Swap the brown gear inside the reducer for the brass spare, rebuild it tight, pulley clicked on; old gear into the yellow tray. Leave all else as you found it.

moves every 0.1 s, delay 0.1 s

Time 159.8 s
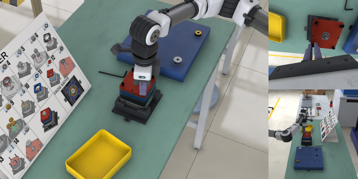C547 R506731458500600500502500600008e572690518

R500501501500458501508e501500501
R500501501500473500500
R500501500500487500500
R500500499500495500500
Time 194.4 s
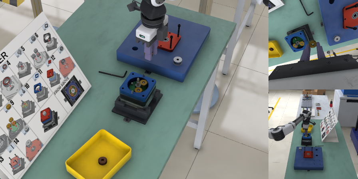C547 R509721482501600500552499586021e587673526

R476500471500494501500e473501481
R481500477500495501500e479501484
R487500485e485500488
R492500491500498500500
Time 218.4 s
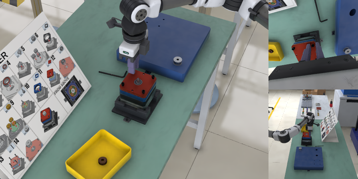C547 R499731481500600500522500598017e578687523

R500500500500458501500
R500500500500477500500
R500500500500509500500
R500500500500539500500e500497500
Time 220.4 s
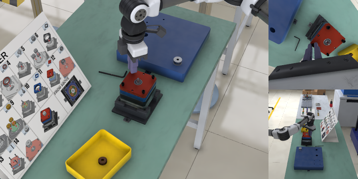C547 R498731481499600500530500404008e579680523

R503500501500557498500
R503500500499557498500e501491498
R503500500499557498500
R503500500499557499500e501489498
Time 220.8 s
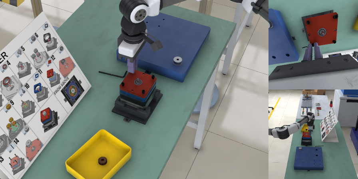C547 R498731481499600500450500413008e580677522

R502500499499557499500
R502500499500557499500
R502500499499557499500e500490497
R502500499499557499500
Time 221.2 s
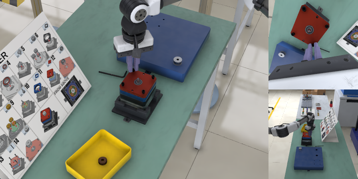C547 R498731481499600500403500477008e580673522

R501500499499557499500e501487496
R501500499499555499510
R500500499500542500509
R500499499500527500500
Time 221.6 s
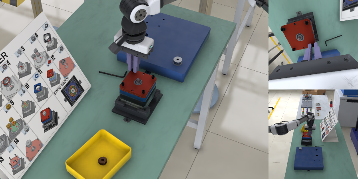C547 R499731481500600500421500561008e581668520

R500499499500513500500
hold
hold
hold
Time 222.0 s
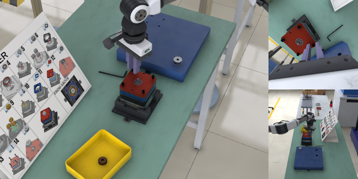C547 R499731481500600500432500574017e581667520

hold
R500500500500478500500e499504501
R500501500500455500500e499507502
R500501500500444500500
R500500500500443500500e499511503
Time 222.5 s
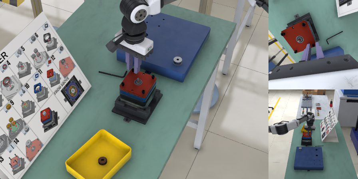C547 R499731481500600500413500550017e581669521

R500500500500443500500
R500500501501443500500e499508502
R500501500500443500500
R500500500500442500500e499509502
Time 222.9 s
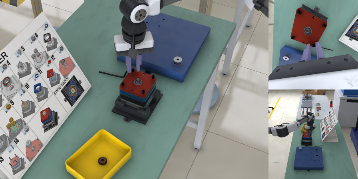C547 R499731481500600500408500462017e580674522

R500501500500442500500
R500500500500443501500e500507502
R500500500500443501500
R500499500500443501500e499507501
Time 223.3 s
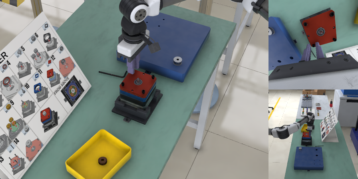C547 R499731481500600500456500410017e580677523

R500500500501443500500
R500501500501443500500e498506500
R500500500500443500500
R500500500500443501500e498505500
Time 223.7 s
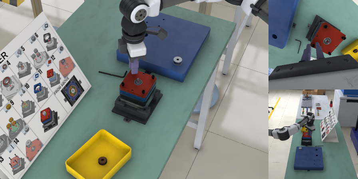C547 R499731481500600500545500411017e579681523

R500501500500443501500
R500500500501443501500e499504500
R500500500501443500500
R500500500501443500500e499505500
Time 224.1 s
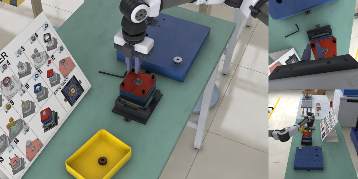C547 R499731481500600500592500462017e579683523

R500500500500443500500
R500500500500443500500e501504501
R500500500500443501500
R500500500500442501500e501502501
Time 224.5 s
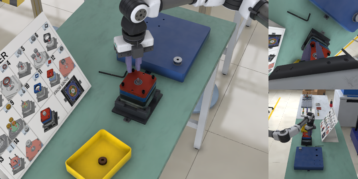C547 R499731481500600500591500541017e578685523

R500500500500442500500
R500500500500443500500e500502500
R500501500500443500500
R500500500500445501483e501503501
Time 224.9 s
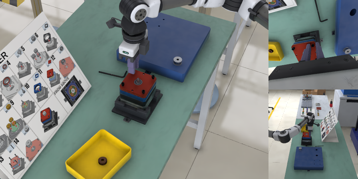C547 R499731481500600500532500595017e578687523

R500500500500458501500
R500499500500477501500
R500500500500510500500
R500500500500539499500e501496500
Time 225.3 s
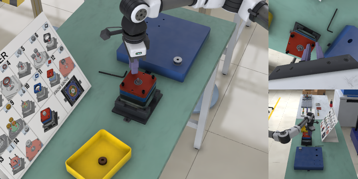C547 R499731481500600500474500597012e578688523

R500501500500554499500
R500501501500557499500e501495500
R500501501500557499500
R500501501500557499500e501495500
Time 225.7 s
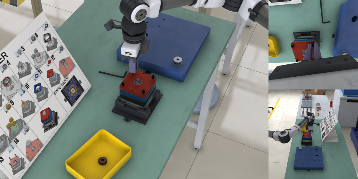C547 R499731481500600499547501588007e578686523

R500501501500557499500
R500501502500557499500e501495500
R500501502500557499500
R501501502501558499500e501495500
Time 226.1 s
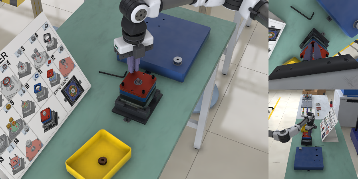C547 R499731481500600499593500536007e578685523

R501500502501558499500e502492500
R501500502500557499500
R502500502500557499500e501495500
R502500502500557499500e500493499
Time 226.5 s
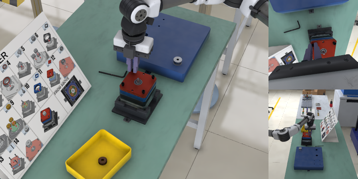C547 R498731481499600500590501457007e579683523

R502500502500557498500
R502500501500558498500e501493499
R502500501500558499500
R503500501500557499500e503491500
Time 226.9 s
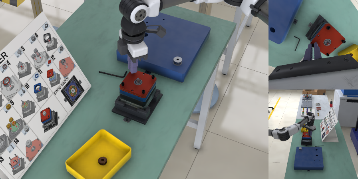C547 R498731481499600500519500402007e579680523

R503500501499557499500
R503500501499557499500e501492499
R502500500499557498500e501490498
R502500500499557498500
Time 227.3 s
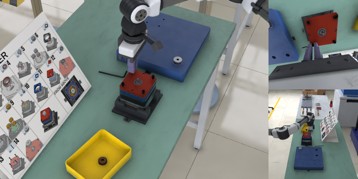C547 R498731481499600500450500413007e580678523

R502500500499557499500e501490498
R502500499499557499500
R502500499500557499500e501489497
R501500499499557499500
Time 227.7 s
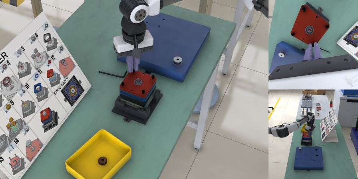C547 R499731481500600500401500487007e580672522

R501500499499557500500e502488497
R501500499499555500510
R500500499500542500500
R500500499500527499500
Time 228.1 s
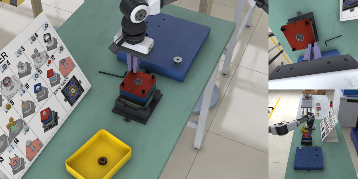C547 R499731481500600500416500554007e581669521

R500500499500513500500
hold
hold
hold
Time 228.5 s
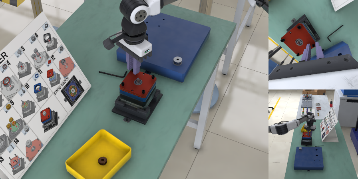C547 R499731481500600500432500574017e581668520

hold
hold
R500500500500477500500e498502500
R500500500500455500500
R500500500500444500500e499510503
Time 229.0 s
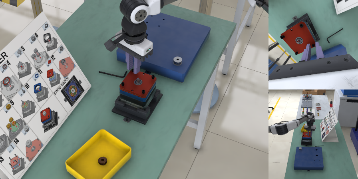C547 R499731481500600500413500549017e581670521

R500501501500443500500
R500500501501443500500e499509502
R500500500500443500500
R500500499500443500500e499508502
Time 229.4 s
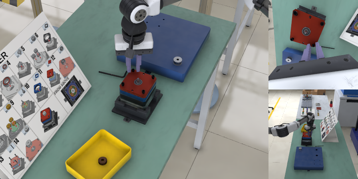C547 R499731481500600500404500471017e580674522

R500501500500443500500
R500500500500443501500e500507502
R500500500500443501500
R500500500501442500500e500506501
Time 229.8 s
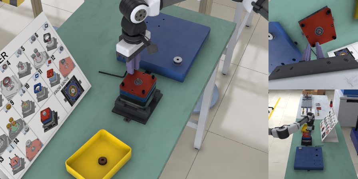C547 R499731481500600499456499410017e580678523

R500500500501442500500
R500500500500443500500e499508501
R500500500500443500500
R500500500500443501500e500505501
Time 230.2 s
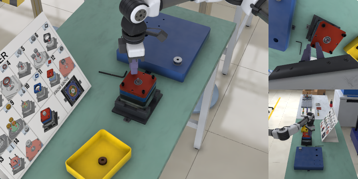C547 R499731481500600500536500407017e579681523

R500501500500443501500
R500500500500443500500e499504500
R500500500501443500500
R500500500501443501500e499504500
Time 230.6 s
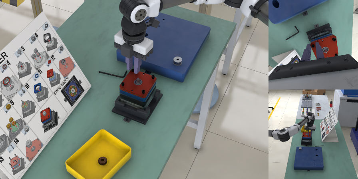C547 R499731481500600500588499453017e579683523

R501501500500443501500
R500500500500443500500e501504501
R500500500500443500500
R500499500500443501500e499503500
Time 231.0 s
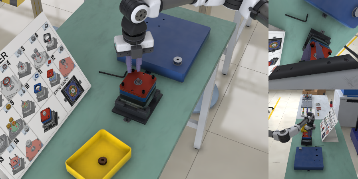C547 R499731481500600500591500542017e578685523

R500500500500443501500
R500500500501443501500e500502500
R500501500501442500500
R500500500500442500500e500502500
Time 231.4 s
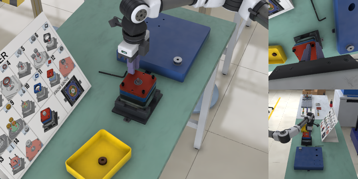C547 R499731481500600500541500591017e578687523

R500500500500445500483
R500500500500458501500
R500500500500477500500
R500500500500510500500e500498500
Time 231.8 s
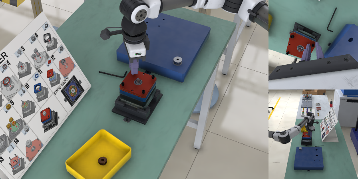C547 R499731481500600500475500597017e578688523

R500500500500539500500
R500500500500554500500e501494500
R500500501500557500500
R500500501500557499500e501495500
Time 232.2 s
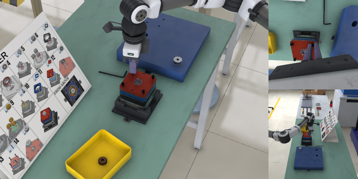C547 R499731481500600500528500596008e578687523

R500500501500557499500
R500500501500558499500e501495500
R500500502500558500500
R500500502500557500500e501494500
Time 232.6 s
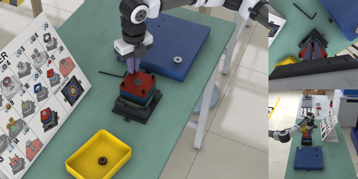C547 R499731480500600500593500536008e578685523

R501500502500557499500
R501500502500557499500e501495500
R501500502500557499500e502492500
R502500502500557499500
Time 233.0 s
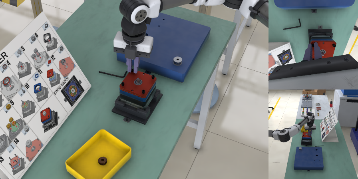C547 R498731480499600499594501467008e579684523

R502500502500558498500
R502500502500558498500e501492499
R502500502500557498500
R503500501500557499500
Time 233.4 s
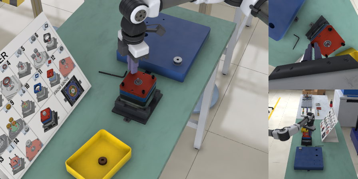C547 R498731481499600500530500405008e579681523

R503500501500557499500e502493500
R503500501499557499500
R503500500499557498500e500491498
R503500500499557498500
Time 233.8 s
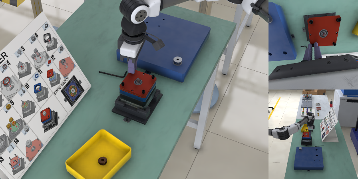C547 R498731481499600500460500408008e580679523

R503500500499557499500e501489498
R502500500499557499500
R502500499499557499500e501490498
R502499499499557499500
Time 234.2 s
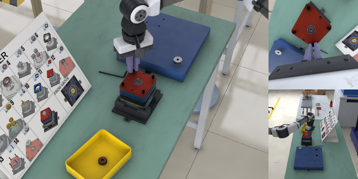C547 R498731481499600500406499466008e580675522

R502499499499557499500e501489497
R501499499499557499500
R501499499500555499510e500489496
R500499499500542499508
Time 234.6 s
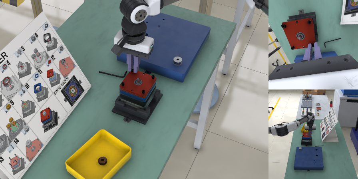C547 R499731481500600500416500554008e581670521

R500499499500527500500
R500499499499513500500
hold
hold
